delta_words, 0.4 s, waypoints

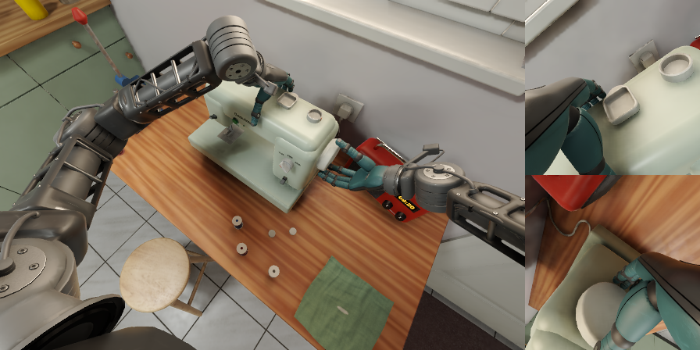R 180 466 295, -79 -1 61, -1 100 0, 96, tips 15 -12 123, 21 106 124, 4 106 126, -12 107 122. L 25 416 418, 0 100 -1, -61 -1 -79, 96, tips 17 28 113, 21 -123 113, 4 -119 118, -13 -120 114. Camera 687, 0 89 46, 100 0 0

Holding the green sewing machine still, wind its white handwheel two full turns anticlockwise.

R down 1 near 1 tipnear 5 tipleft 3t500501501i500500500m500500500 L right 1 down 8 away 1 tipaway 0t499499500i500504503m500503501r500502501
